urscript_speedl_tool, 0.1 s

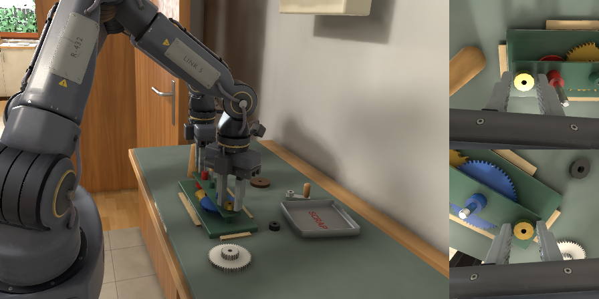R 29 372 751, 0 100 0, 83 0 -56, 31. L -45 372 957, 0 100 0, 26 0 -96, 31. Base. Camera 1330, 2 32 95, 100 -5 0

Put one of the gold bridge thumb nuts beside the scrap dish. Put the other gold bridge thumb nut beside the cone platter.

speedl(in_tool([0.000, 0.000, 0.000, 0.00, 0.00, 0.00]), a=5) # right
rq_move(255) # right
speedl(in_tool([0.000, 0.000, 0.000, 0.00, 0.00, 0.00]), a=5) # left
rq_move(254) # left
set_base([0.000, 0.000, 0.00])
